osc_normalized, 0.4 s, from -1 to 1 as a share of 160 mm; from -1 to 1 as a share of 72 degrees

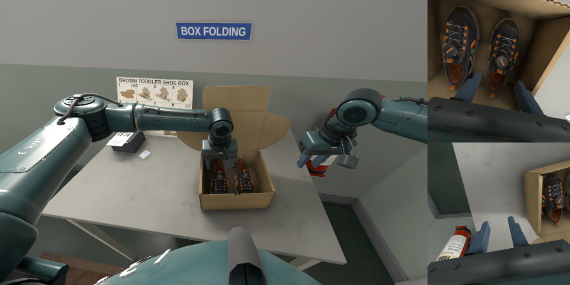R 458 -232 174, 14 3 -99, -17 98 1, 36. L 471 48 99, 13 2 -99, -19 98 -1, 67. Base. Head 9 41. Camera 113 13 526, 74 11 -66, 15 -99 0

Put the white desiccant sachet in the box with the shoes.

[0.000, 0.000, 0.000, 0.000, 0.000, 0.000, 0.35, -0.111, 0.351, 0.306, -0.003, 0.006, 0.059, -0.22, 0.000, 0.000, 0.000, 0.000, 0.000]
